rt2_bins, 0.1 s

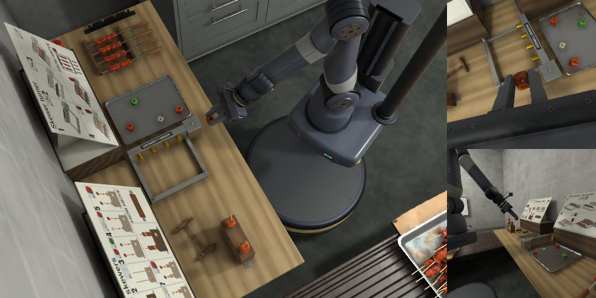R 364 -272 217, 57 -40 -72, -53 -84 4, 24. Base. Camera 904 178 1621, -31 -23 -92, -62 78 2

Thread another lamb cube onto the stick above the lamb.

0 137 143 134 129 129 129 215 128 128 128
